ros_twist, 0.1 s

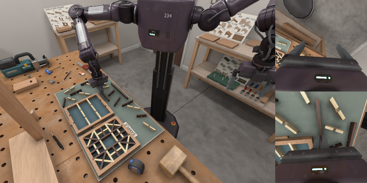R 333 -334 32, 0 0 -100, -87 49 0, 7. L 329 432 291, 0 0 -100, 0 100 0, 110. Base. Camera 906 192 702, -67 -29 -68, -38 92 -2

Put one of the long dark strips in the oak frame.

right_twist: {linear: {x: -0.003, y: -0.009, z: 0.060}, angular: {x: 0.00, y: 0.00, z: 0.00}}
right_gripper: {position: 0.000}
left_twist: {linear: {x: 0.000, y: 0.000, z: 0.000}, angular: {x: 0.00, y: 0.00, z: 0.00}}
left_gripper: {position: 0.110}
cmd_vel: {linear: {x: 0.000, y: 0.000}, angular: {z: 0.00}}
